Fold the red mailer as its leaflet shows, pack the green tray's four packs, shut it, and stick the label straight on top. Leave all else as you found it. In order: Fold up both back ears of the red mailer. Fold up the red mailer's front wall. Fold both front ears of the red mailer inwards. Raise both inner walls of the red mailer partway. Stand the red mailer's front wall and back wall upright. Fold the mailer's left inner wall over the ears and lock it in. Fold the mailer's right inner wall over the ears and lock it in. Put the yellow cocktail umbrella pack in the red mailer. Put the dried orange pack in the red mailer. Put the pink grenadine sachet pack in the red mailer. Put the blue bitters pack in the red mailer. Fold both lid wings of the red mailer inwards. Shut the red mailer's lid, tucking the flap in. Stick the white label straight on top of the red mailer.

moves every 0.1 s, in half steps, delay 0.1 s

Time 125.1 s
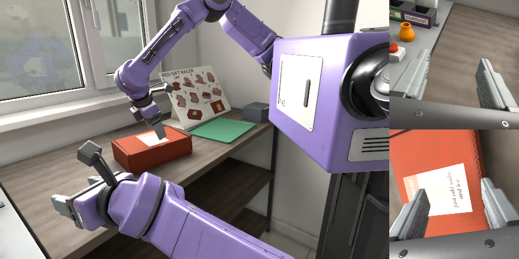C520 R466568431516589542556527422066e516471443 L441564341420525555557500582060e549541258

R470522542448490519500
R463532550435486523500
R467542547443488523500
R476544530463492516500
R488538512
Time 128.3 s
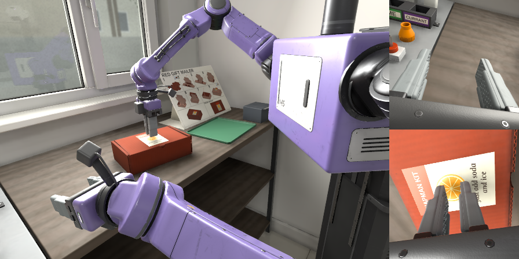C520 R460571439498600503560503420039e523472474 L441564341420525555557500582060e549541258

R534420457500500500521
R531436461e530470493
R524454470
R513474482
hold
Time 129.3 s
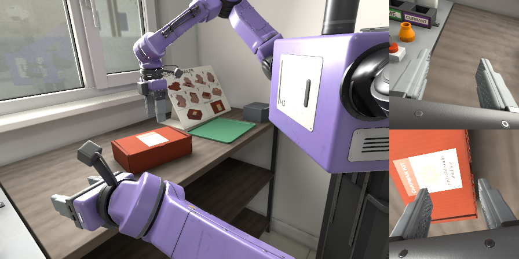C520 R466557431498600503560503420060e530465472 L441564341420525555557500582060e549541258

hold
hold
hold
hold
hold
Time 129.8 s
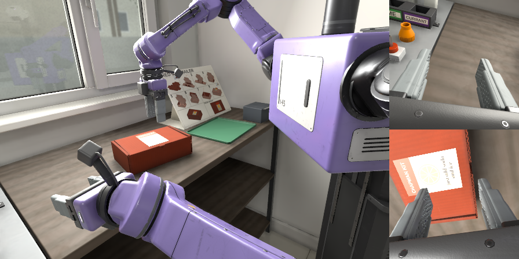C520 R466557431498600503560503420060e530465472 L441564341420525555557500582060e549541258

done
